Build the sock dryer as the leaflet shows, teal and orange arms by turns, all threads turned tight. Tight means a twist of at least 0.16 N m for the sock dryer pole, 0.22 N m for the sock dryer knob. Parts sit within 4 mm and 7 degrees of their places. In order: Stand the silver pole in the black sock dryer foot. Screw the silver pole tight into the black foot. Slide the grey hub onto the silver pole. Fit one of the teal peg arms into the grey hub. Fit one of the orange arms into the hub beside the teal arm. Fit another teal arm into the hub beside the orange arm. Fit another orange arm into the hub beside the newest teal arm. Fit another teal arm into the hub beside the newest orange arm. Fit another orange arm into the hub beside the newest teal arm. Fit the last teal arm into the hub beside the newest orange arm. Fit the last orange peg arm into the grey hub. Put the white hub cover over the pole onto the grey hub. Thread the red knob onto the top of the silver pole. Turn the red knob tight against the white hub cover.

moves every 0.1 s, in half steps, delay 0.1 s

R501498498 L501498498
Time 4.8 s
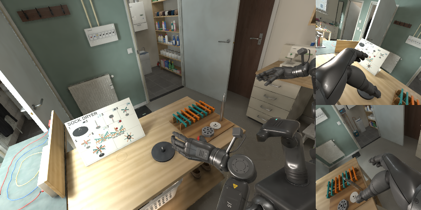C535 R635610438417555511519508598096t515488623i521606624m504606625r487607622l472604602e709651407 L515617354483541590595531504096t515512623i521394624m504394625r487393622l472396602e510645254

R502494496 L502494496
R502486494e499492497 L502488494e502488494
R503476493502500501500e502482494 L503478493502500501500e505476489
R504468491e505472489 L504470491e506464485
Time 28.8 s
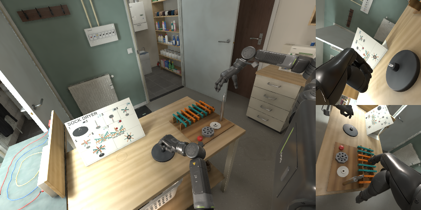C535 R592624450500600500400500495096t515488623i524605624m506606625r490540566l478539560e672587403 L484665381436575517538550422000t522455580i517452624m506457575r490460566l478462560e520660277

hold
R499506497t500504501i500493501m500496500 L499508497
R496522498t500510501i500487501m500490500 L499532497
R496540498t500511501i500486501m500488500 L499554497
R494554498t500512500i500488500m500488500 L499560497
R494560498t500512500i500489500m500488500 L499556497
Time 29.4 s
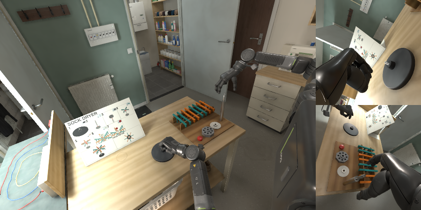C535 R592628450500600500400500495084t515496624i524593626m506598625r490540566l478539560e672587403 L484671381436575517538550422000t522455580i517452624m506457575r490460566l478462560e522661276

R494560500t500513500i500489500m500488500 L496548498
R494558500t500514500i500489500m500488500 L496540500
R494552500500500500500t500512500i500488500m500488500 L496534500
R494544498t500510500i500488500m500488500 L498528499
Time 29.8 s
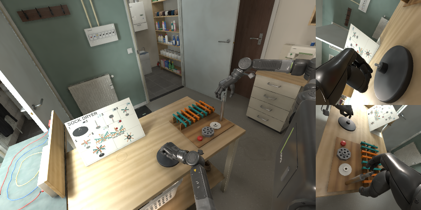C535 R591641450500600500400500495055t515511624i524580626m506583625r490540566l478539560e672587403 L484681381436575517538550422000t522455580i517452624m506457575r490460566l478462560e524662274

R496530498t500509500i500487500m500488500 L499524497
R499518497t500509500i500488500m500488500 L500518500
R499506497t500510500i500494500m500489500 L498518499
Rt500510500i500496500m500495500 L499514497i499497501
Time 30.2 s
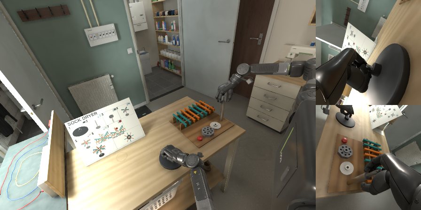C535 R591648450500600500400500495028t515523624i524564626m506568626r490540566l478539560e671587404 L484687381436575517538550422000t522455580i517452624m506457575r490460566l478462560e525662274

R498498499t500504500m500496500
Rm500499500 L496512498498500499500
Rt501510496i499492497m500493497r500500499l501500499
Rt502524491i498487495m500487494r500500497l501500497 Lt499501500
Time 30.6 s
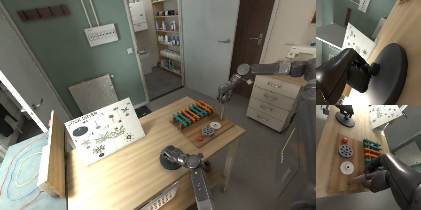C535 R591648450500600500400500495017t515529625i524561626m506562626r490540566l478539560e671587404 L484687381436575518537551422000t521455580i517449625m506457575r490460566l478462560e525663274

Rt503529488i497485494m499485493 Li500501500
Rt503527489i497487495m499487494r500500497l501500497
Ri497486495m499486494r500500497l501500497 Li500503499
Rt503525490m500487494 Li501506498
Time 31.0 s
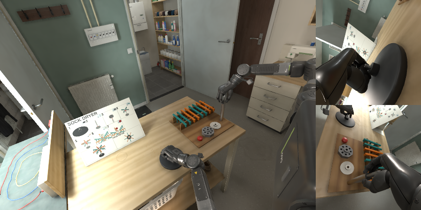C535 R591648450500600500400500495013t515532624i524559625m505560625r490540563l479539557e671587404 L484687382436575518537551422000t521456580i517448626m506457575r490460566l478462560e525662274

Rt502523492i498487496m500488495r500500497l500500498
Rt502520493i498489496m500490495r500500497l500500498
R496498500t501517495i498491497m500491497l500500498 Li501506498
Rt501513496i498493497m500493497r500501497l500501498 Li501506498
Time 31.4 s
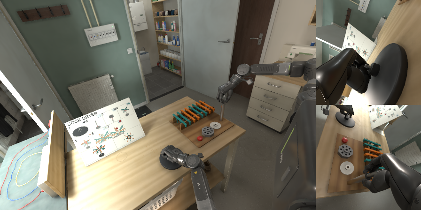C535 R591648450500600500400500495013t515532624i524559625m506560625r490540560l479539554e671587404 L484687382436574518537551422000t520456580i517449625m506457575r490460566l478462560e525662274

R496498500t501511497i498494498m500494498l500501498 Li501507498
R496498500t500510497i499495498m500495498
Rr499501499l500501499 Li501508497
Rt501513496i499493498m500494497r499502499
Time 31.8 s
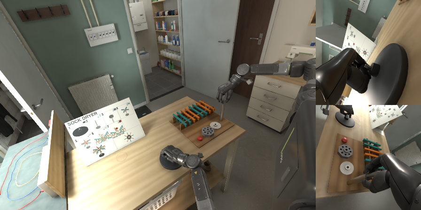C535 R590648450500600500400500495014t515531624i524559625m506561625r490541557l479540552e671587404 L484687382436574518537551422000t520456580i517451625m506457575r490460566l478462560e525662274

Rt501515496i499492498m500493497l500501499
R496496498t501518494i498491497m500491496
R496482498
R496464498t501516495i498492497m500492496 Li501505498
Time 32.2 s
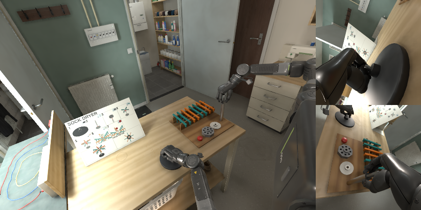C535 R590648450500600500400500495014t515531624i524559626m506561625r490542556l478542551e670587404 L484687382436574518537551422000t520456580i517453624m506457575r490460566l478462560e525662275

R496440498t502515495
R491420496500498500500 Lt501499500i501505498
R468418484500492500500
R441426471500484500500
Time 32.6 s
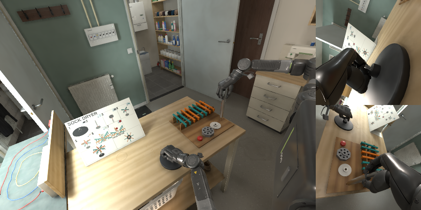C535 R590638450500600500400500495014t515531624i524559625m506560625r490543556l478542551e671587403 L484687382436574518537551422000t521456580i517454624m506457575r490460566l478462560e525662275

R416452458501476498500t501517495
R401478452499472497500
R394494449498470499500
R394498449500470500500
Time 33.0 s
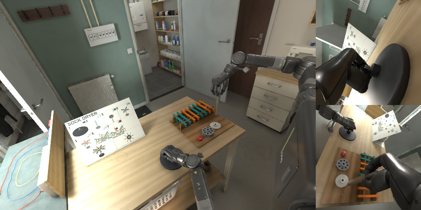C535 R576628443500600500402500480014t515531624i524559625m506560625r490543556l478542551e663587410 L484687382436574518537551422000t521456580i518454624m506457575r490460566l478462560e525662275

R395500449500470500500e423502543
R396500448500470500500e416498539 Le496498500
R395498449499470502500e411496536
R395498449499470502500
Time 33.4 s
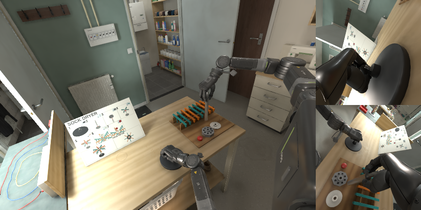C535 R555628432501600500408500460014t515531624i524559625m506561625r490543556l478542551e647588419 L484687382436574518537551422000t521456580i518454624m506457575r490460566l478462560e525662275

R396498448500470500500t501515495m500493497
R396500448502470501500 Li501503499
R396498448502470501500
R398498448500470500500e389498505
